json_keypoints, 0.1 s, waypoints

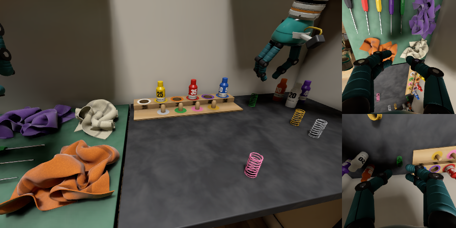R 559 -422 123, 28 -2 -96, 11 99 1, 28, tips 0 -23 146, 12 22 147, -12 22 147. L 445 160 182, 34 -2 -94, 94 -6 34, 30, tips 0 24 145, 12 -24 146, -12 -23 146. Base. Head -14 29. Camera 191 -22 233, 85 -22 -48, -25 -97 0
{"right": {"points": [525.6, -419.2, 238.1, 556.1, -445.9, 122.6, 561.3, -398.1, 122.9], "thumb": [0.0, -23.3, 145.9], "index": [11.5, 22.0, 146.5], "middle": [-11.5, 21.8, 146.8]}, "left": {"points": [403.6, 163.0, 295.3, 467.8, 158.9, 191.0, 421.2, 162.0, 174.0], "thumb": [0.0, 23.7, 145.3], "index": [11.5, -23.5, 146.3], "middle": [-11.5, -22.9, 146.2]}, "base": [0.0, 0.0, 0.000], "head": [-0.248, 0.499]}

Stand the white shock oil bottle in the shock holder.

{"right": {"points": [521.9, -495.8, 235.3, 552.2, -522.3, 119.7, 557.2, -474.3, 120.1], "thumb": [0.0, -23.4, 145.9], "index": [11.5, 21.6, 146.4], "middle": [-11.5, 22.7, 146.7]}, "left": {"points": [403.7, 162.7, 295.4, 467.9, 158.7, 191.1, 421.4, 161.8, 174.1], "thumb": [0.0, 23.6, 145.4], "index": [11.5, -23.2, 146.3], "middle": [-11.5, -22.8, 146.2]}, "base": [-0.6, -0.6, 0.001], "head": [-0.245, 0.493]}
